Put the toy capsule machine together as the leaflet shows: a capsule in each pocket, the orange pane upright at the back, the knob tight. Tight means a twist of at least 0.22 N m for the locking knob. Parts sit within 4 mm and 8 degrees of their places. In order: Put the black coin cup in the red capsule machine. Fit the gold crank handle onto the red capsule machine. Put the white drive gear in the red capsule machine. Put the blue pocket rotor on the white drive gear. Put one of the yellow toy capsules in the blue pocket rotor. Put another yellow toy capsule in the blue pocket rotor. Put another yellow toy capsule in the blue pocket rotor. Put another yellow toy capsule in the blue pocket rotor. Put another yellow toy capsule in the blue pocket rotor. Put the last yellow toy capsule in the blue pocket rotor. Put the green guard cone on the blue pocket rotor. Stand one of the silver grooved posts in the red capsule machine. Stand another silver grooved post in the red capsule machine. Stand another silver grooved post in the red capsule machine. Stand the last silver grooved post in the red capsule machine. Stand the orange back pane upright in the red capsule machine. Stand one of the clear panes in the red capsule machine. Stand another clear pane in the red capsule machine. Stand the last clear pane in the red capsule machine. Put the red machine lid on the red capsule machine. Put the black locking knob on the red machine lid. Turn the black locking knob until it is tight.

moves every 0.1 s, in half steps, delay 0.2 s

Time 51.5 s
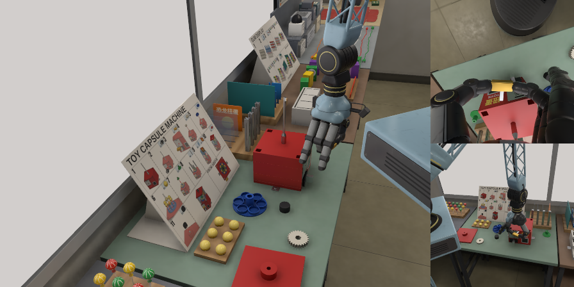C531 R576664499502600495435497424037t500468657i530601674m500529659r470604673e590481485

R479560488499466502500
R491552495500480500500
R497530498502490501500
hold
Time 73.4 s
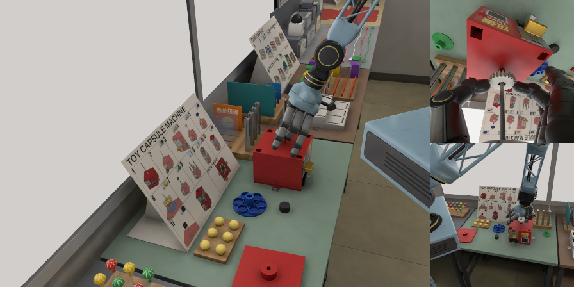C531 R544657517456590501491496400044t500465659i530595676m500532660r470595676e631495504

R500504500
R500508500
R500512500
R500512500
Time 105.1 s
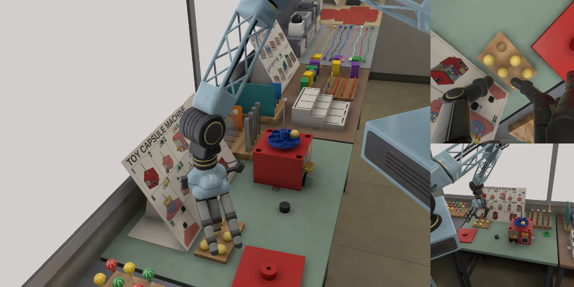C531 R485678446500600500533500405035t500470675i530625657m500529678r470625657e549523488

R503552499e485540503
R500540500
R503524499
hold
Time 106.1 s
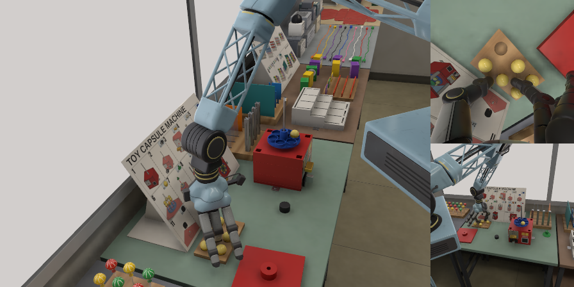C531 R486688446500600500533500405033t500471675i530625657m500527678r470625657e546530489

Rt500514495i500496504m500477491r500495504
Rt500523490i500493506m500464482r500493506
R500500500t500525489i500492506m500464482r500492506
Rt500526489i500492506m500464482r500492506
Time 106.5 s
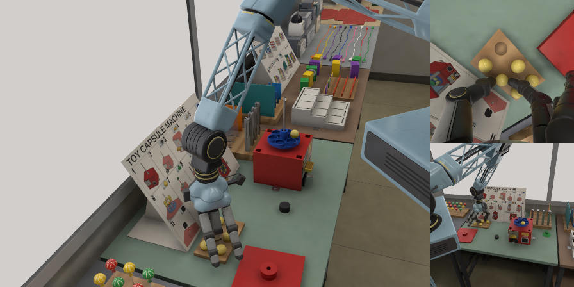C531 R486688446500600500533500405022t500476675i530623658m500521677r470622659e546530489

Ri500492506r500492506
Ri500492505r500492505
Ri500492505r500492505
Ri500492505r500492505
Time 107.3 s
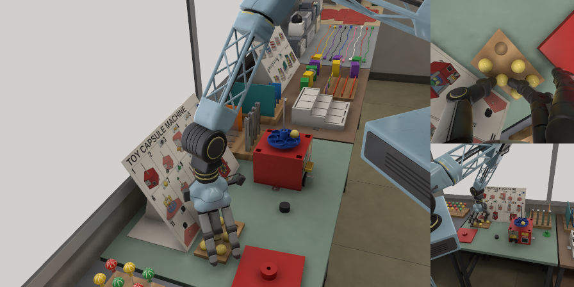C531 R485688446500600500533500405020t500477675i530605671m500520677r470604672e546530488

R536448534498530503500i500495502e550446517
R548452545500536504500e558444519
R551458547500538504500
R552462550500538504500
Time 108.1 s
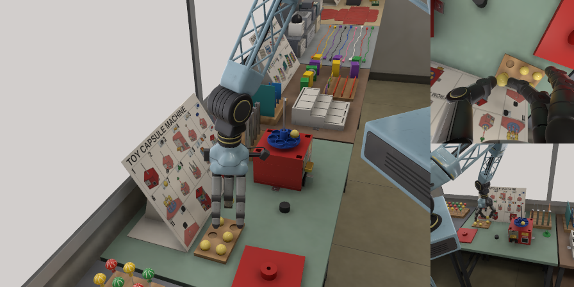C531 R500671460494600501492501400020t500477675i530595676m500520677r470598676e564509492

R558472556500536504500e560458504
R560472557503536504500e557458500
R558472556503538504500
R558472556503538504500
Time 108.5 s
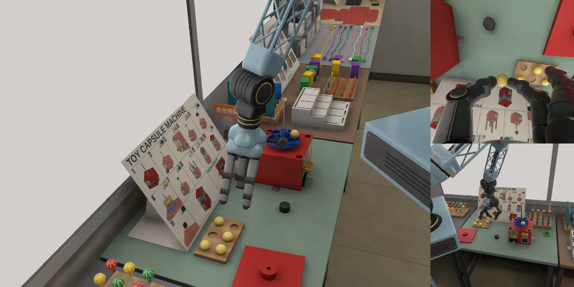C531 R511665472491600503467500406020t500477675i530595676m500520677r470598676e576499493

R560474557503536504500
R560474557504536505500
R558474556503536502500e550466493
R556476555503536502500e549472495
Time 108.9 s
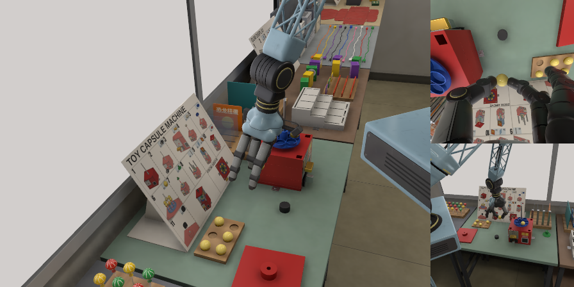C531 R523659483489599508443500418020t500477675i530595676m500520677r470598676e587490492

R558478556503538502500e545472493
R557478553505538503500e541472489
R556478555505536503500
R555482554505536503500
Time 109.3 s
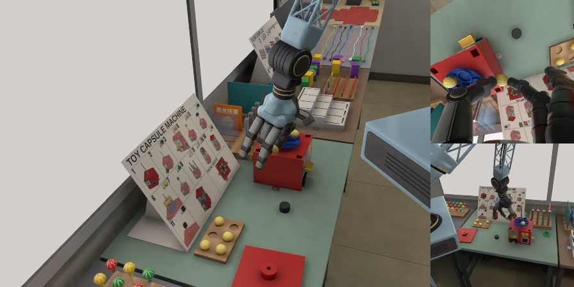C531 R535654495489599513424500435020t500477675i530595676m500520677r470598676e597484491

R551488552506536501500
R538502538504530500500
R526516524503522499500
R514528512
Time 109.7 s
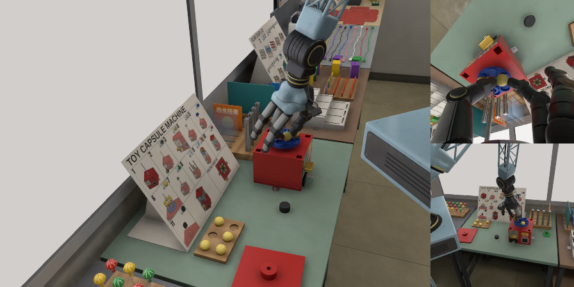C531 R546650506491598519410500457020t500477675i530595676m500520677r470598676e604480489

R504530505502504501500t500519493m500472488r500499500
R500520500t500506498m500490497
Rt500499500m500500501r500501500
Rm500501500r500501500
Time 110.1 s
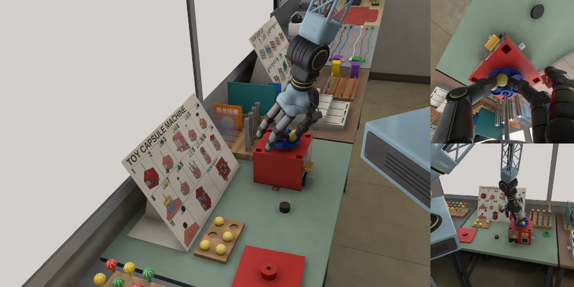C531 R550655510493597521406500467020t500477675i530595676m500520677r470597676e604483492

R500500500
Rt500499500m500500499
Rt500497499m500502499
Rt500496500m500504500
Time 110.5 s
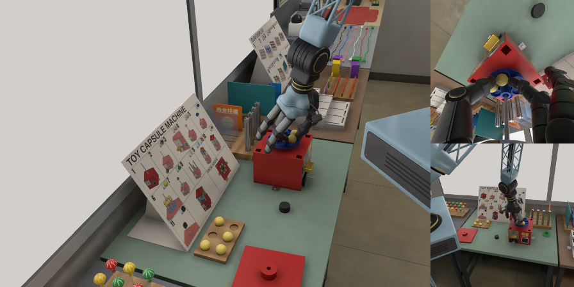C531 R550656509493597522406500467024t500475675i530595676m500522678r470598676e604484493

Rm500504500
Rt500499500m500504500
Rm500504500
hold
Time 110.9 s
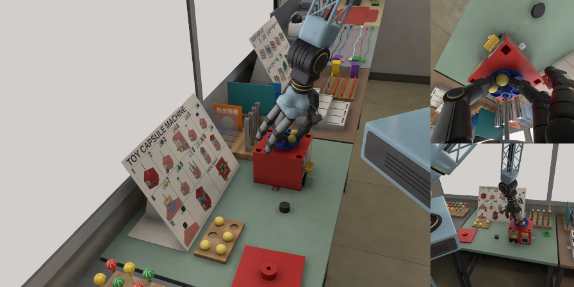C531 R550656510493597522406500467028t500472675i530595676m500524677r470598676e604484493

hold
Rm500503501
hold
hold
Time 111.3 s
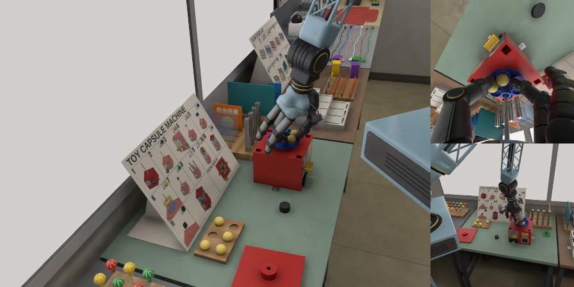C531 R550656510493597522406500467030t500472675i530595676m500525676r470598676e604484493

hold
Rm500503502
R501496498t500499500i500509496m500505502r500507496
R499476493i500519490m500506502r500515491
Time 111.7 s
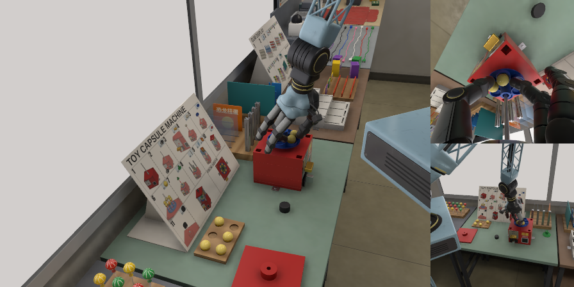C531 R550656510493597522406500467030t500472675i530595676m500525676r470598676e604484493

R499460481498498499500t500498501i500520489m500506502r500516490
R486468451497492498500i500517488m500501500r500515490e494472474
R471492422495488497500t500498501i500512490m500498500r500513490
R458516407493484496500i500509492r500511491
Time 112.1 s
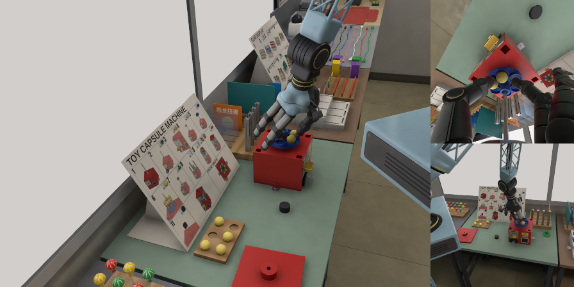C531 R550652508493597521406500466036t500471675i530611668m500530679r470609669e604480489

R454526403493484496500
R454530403494486499500i500504497
R453530405494486499500
R447532411493484496500r500501499
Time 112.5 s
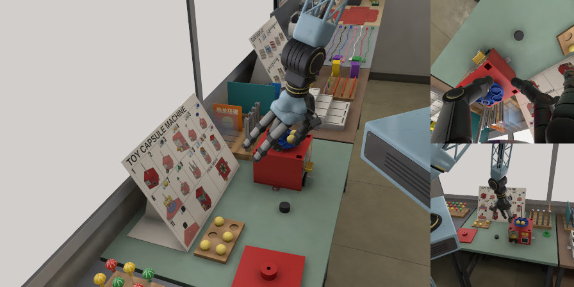C531 R542653491493598517410501457036t500470676i530623658m500529679r470623658e597481488

R437532416493484496500
R430534421493484496500e428548505
R428534425495486497500
R423532429495484497500
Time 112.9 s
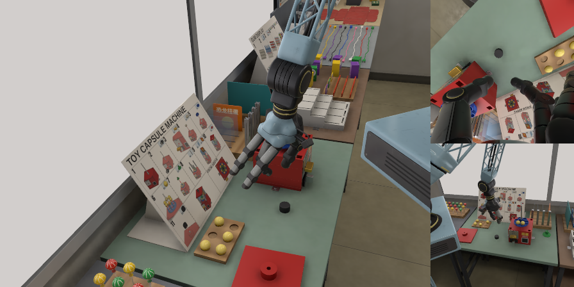C531 R532659472494599512415501448036t500470676i530625657m500529679r470624657e583488489

R418532433495484497500
R414532436493484496500e429554492
R413532439493486496500e432560494
R411532443495486497500e436560491
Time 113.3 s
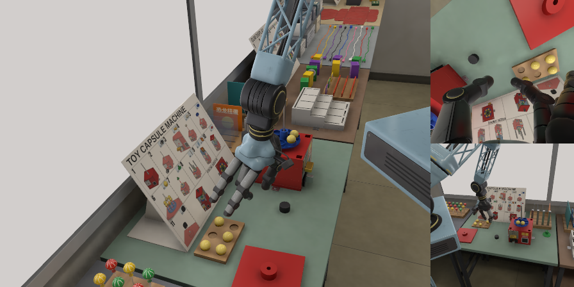C531 R516666457495600508421501438036t500470676i530625657m500529679r470625657e567499488

R410532445495486497500e434562486
R409530446495484497500e439564486
R410528452495486497500e443562486
R424526460497488498500e452556487
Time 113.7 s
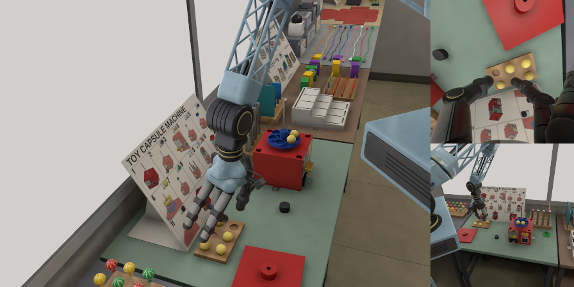C531 R498673445498600503428501431036t500470676i530625657m500529679r470625657e553511485

R442518469497492501500
R469510485499494502500
R490502497499498502500
hold
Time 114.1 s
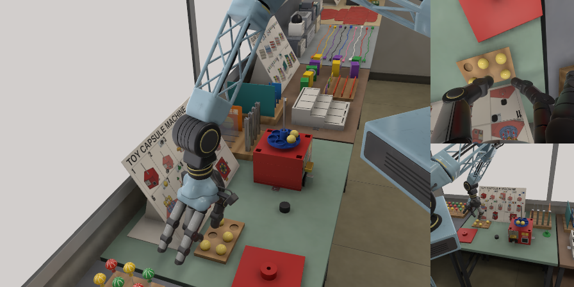C531 R482678436501600500434501425036t500470676i530625657m500529679r470625657e543523482

hold
hold
R502522501
R502544501
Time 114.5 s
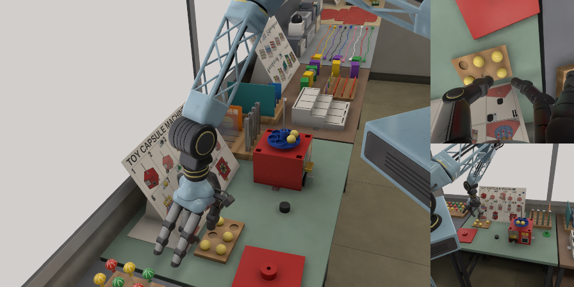C531 R481678435500600500435500424036t500470676i530625657m500529679r470625657e542524482

R503552499
R500540500
R502522501
hold
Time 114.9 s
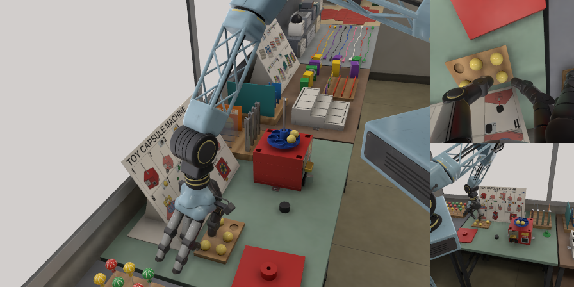C531 R481685435500600500435500424036t500470676i530625657m500529679r470625657e539529482

hold
Rt500502500m500497500
R500502500t500505500m500494500
Rt500509500
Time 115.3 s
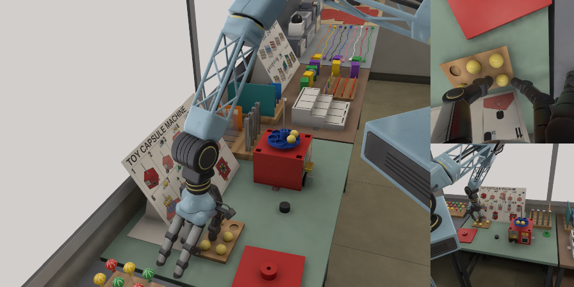C531 R481688435500600500435500424036t500470676i530625657m500528678r470625657e538530481

Rt500505500m500494500
Rt500505500m500494500
Rt500502500m500498500
Rt500510496i500497503m500485494r500497503
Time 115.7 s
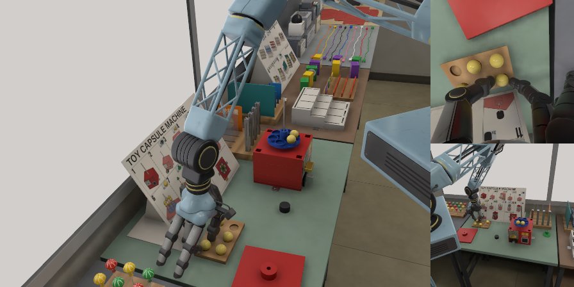C531 R481688436500600500435500424025t500475676i530625657m500523679r470625657e538530481

Rt500520492i500493506m500472487r500493506
Rt500526488i500493506m500463480r500493506
Ri500493506m500463481r500492506
Rt500526489i500492506m500463481r500492506
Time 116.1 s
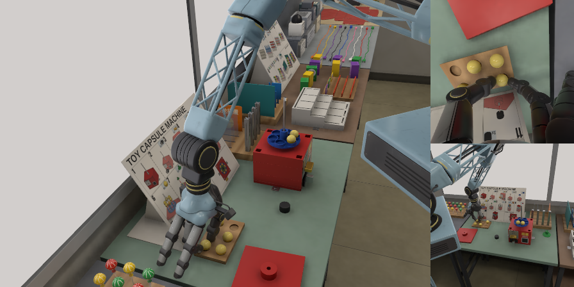C531 R481688436500600500435500424021t500476675i530623659m500520678r470622659e538530481

Rt500525489i500492506r500492506
Ri500492506r500492505
Ri500492505r500492505
Rr500492505
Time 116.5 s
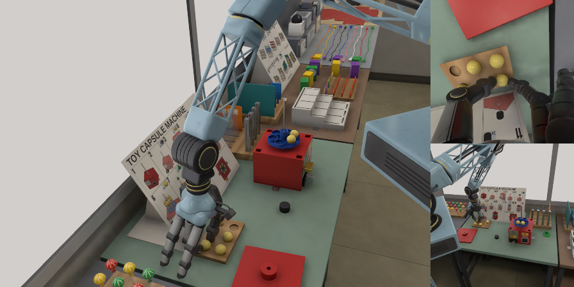C531 R481688436500600500435500424020t500477675i530613666m500520677r470613666e538530481

Ri500497502r500492505
Ri500496502r500492504
hold
Ri500498501r500496502
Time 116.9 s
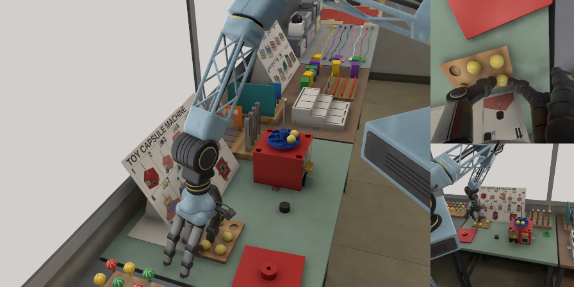C531 R481688436500600500435500424020t500477675i530606671m500520677r470604672e538531481

Ri500497501r500496502
Ri500497502
R500496500
R502476501500502500500i500496502e512486507
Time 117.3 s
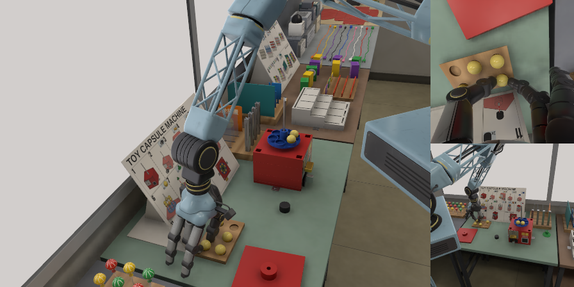C531 R481688436500600500435500424020t500477675i530602673m500520677r470597675e538531481

R505452507498504499500i500499500e524470511
R516434529497508496500e546460528
R527430554494512494500i500499500e564458541
R536438575492514493500e580466554
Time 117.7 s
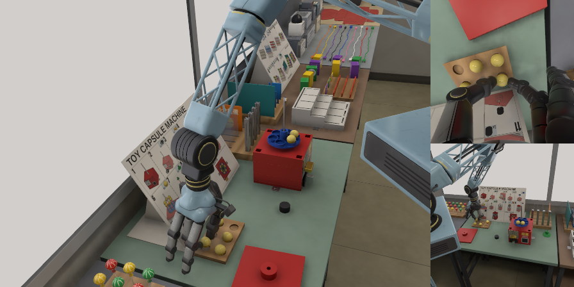C531 R481684436500600500434500425020t500477675i530598676m500520677r470595676e541527482

R543448586491514492500i500497501
R547458593492514491500
R547464595492514491500
R549470596492514493500e585492548
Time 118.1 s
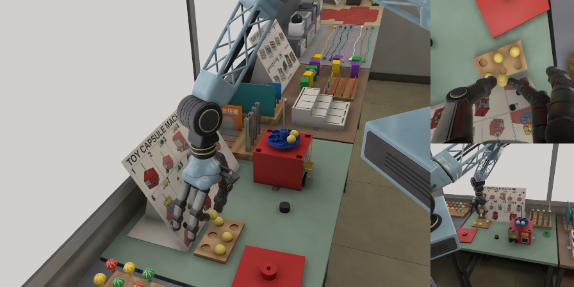C531 R488671449504600495428500431020t500477675i530597676m500520677r470595676e555520492

R549472596492514493500e586498546
R548476598492514493500e582502542
R548478598494514494500e578504537
R548480598494512494500
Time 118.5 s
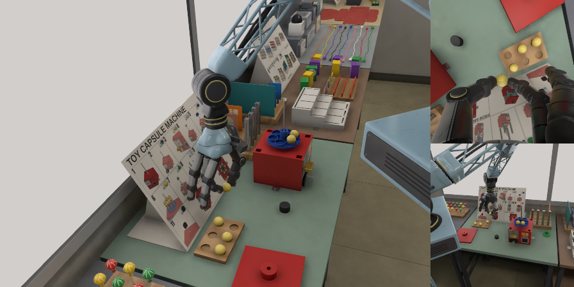C531 R498664468508599489421500438020t500477675i530595676m500520677r470595676e573518502

R552480596492512493500
R552480596492512493500
R552480596493512496500
R554480595493512496500e568510522
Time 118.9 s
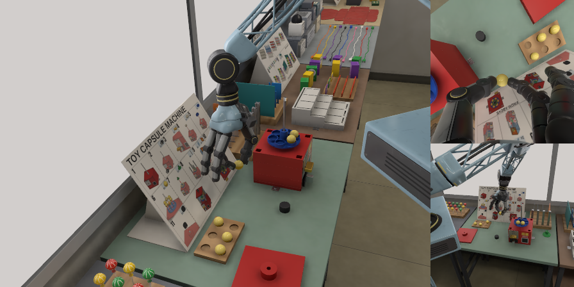C531 R507660488511598483416500446020t500477675i530595676m500520677r470595676e588518509

R557480594493514496500e566514521
R559480591491514495500e562512516
R563476588494512494500e558506512
R571476581493512496500
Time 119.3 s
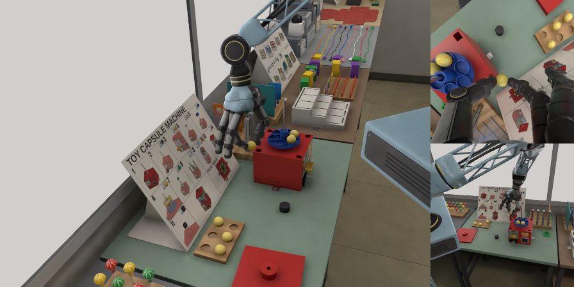C531 R518655507511597477411499454020t500477675i530595676m500520677r470595677e602520514

R577476571493512496500
R589480546493510496500
R591484517493508496500
R571504501495508497500e554494498
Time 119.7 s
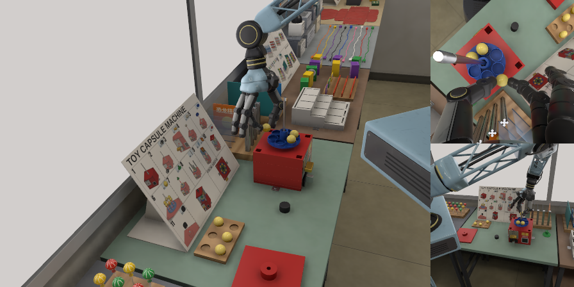C531 R532651524512595471408499462020t500477675i530595676m500520677r470595677e616521516

R541524500e529514505
R514538499e506526510
R503536499t500519493i500499500m500471487
R501522498t500507498i500499500m500489497
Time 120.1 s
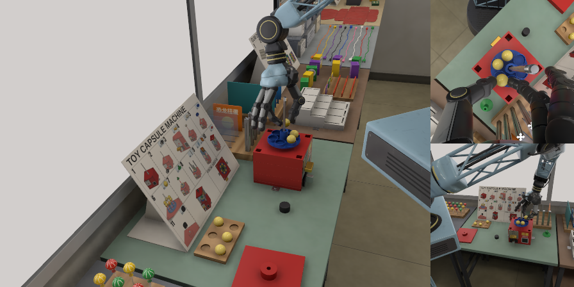C531 R547651526511594467406499467020t500477675i530595676m500520677r470595677e626520516

Rt500499500i500501500m500500501
Ri500501500m500501500
Rt500499499
Rm500501499
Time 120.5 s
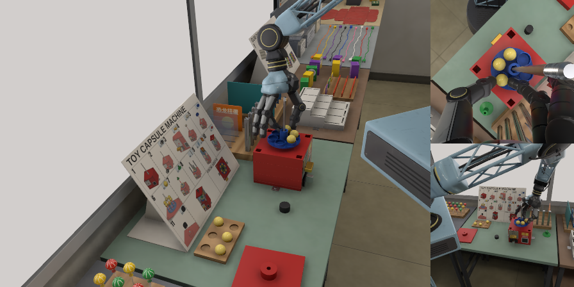C531 R547656526512593466406500466022t500476675i530595676m500521678r470595677e626523517

Rt500498500m500502500
Rt500495500i500509495m500506500r500510495
Rt500494501i500517491m500506500r500517491
Rt500496501i500517490r500523486
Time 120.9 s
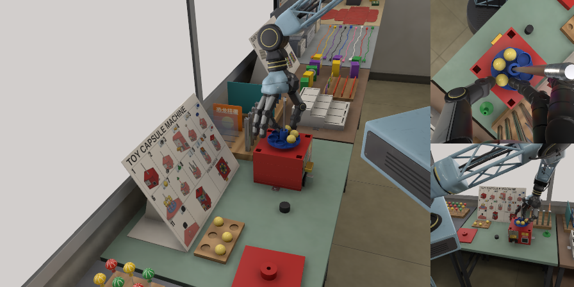C531 R547656526512593466406500466025t500474675i530596676m500523678r470595677e626523517

Ri500516489m500501500r500519487
Ri500512491r500510492
Ri500511491r500507494
Rr500505496
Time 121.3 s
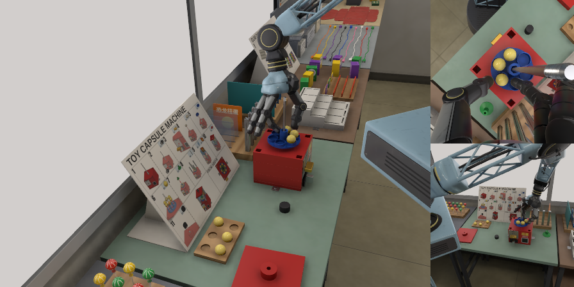C531 R547656526512593467406500466036t500470676i530613666m500529678r470616664e626523517

hold
R499496502i500505496m500501500r500502498
R497474510i500505496
R488452514r500502498
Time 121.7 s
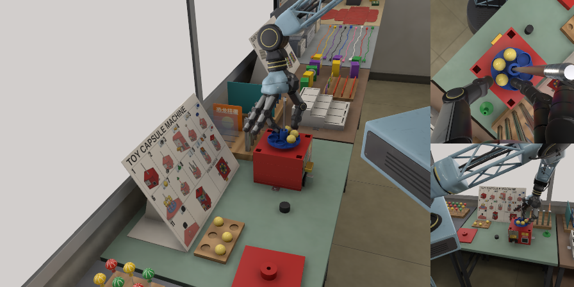C531 R547656526512593467406500466035t500469676i530620661m500528678r470624658e626523517

R462448499504500500500r500504497
R430464477510498503500e458474488
R411490454510496503500r500502498e440486492
R409514442510496503500e432498494
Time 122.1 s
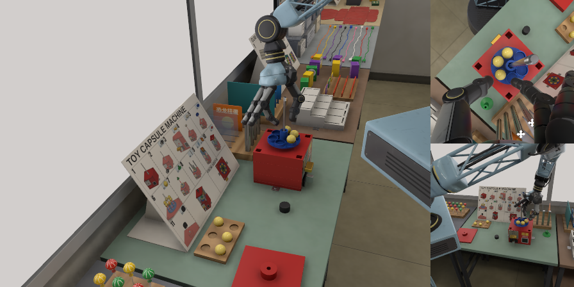C531 R544648528511594467406500467036t500469676i530624657m500529678r470623659e624518516

R416526430510498503500e430500493
R427532418509498505500
R437532407509498505500
R446532405509496505500
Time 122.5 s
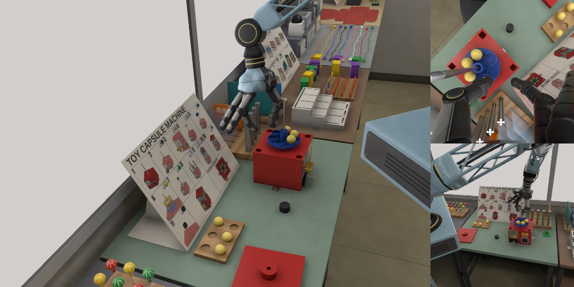C531 R526650517510596474407501465036t500469676i530625657m500529678r470625657e611517514

R450532401509496505500
R454534398509498505500e431492480
R457534398509498505500e427492475
R459534397509496505500e421492469
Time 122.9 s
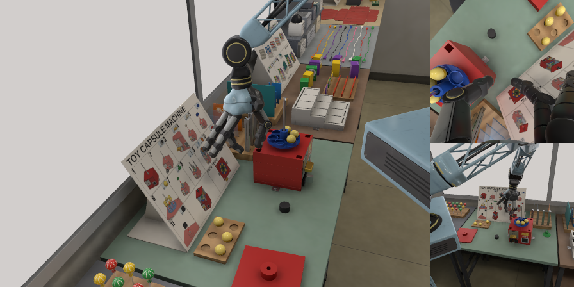C531 R514657498508598481407501462036t500469676i530625657m500529678r470625657e597515510

R460532395509496505500e416490462
R460530395509498505500e412490457
R462532396509498505500e407492450
R465534395509496505500e403494443
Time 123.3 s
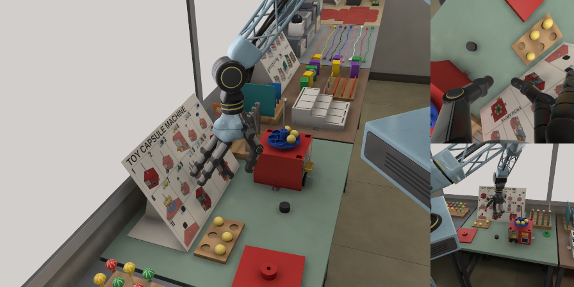C531 R506664476506599487408500461036t500469676i530625657m500529678r470625657e580513504

R466534394509496505500e403496436
R466532394509498505500e402498429
R467532392507498504500
R468530397507496504500
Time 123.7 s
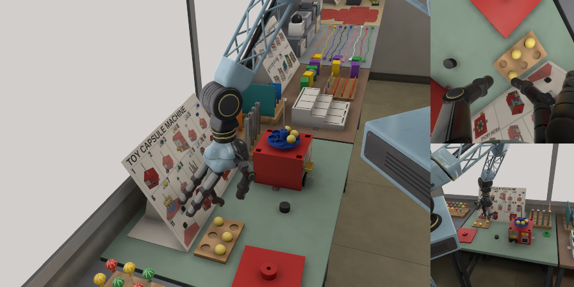C531 R499671455503600494409500459036t500469676i530625657m500529678r470625657e561512492

R476524416507496504500
R482518437505498503500
R491510467
R497504489
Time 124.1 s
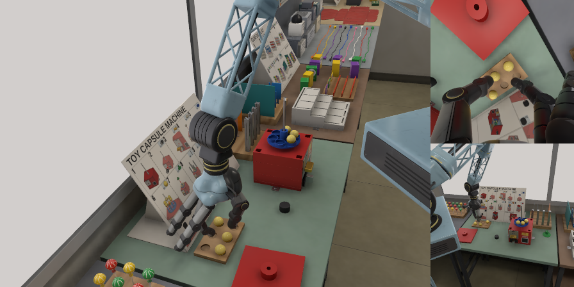C531 R492677435501600499409500458036t500469676i530625657m500529678r470625657e543513476

hold
hold
hold
hold
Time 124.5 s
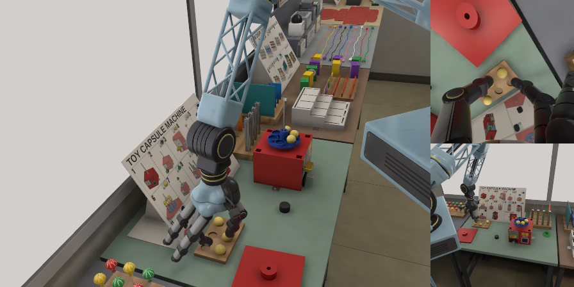C531 R491679431500600500409500457036t500469676i530625657m500529678r470625657e539513472

hold
R500520500e490518501
R498542499e480534498
R499552497e475540495
R498540499502500501500e481532496
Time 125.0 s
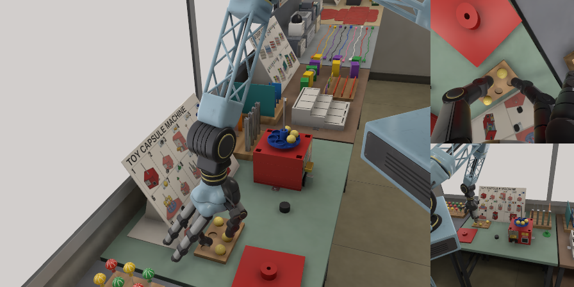C531 R491680431500600500410500457036t500469676i530625657m500529678r470625657e538514473

R502522501e489516499
R502508501
hold
Rt500502500m500499500
